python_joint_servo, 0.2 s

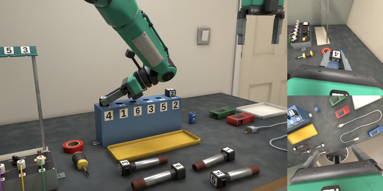R joints 102 27 -91 97 -79 93 -110, 577 -72 329, 0 0 -100, 0 -100 0, 110. L joints 95 25 -130 78 58 -96 -43, 704 378 147, 19 85 -49, 98 -22 -1, 34. Torso joints 684. Camera -44 450 344, 94 -25 -24, -26 -97 -1
right.servo_j([1.774, 0.470, -1.591, 1.693, -1.386, 1.620, -1.916])
right.gripper.move(0.110)
left.servo_j([1.660, 0.438, -2.276, 1.362, 1.014, -1.681, -0.748])
left.gripper.move(0.034)
torso.move(0.684)

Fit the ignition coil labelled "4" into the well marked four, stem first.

left.servo_j([1.662, 0.440, -2.276, 1.369, 1.014, -1.684, -0.746])
left.gripper.move(0.046)
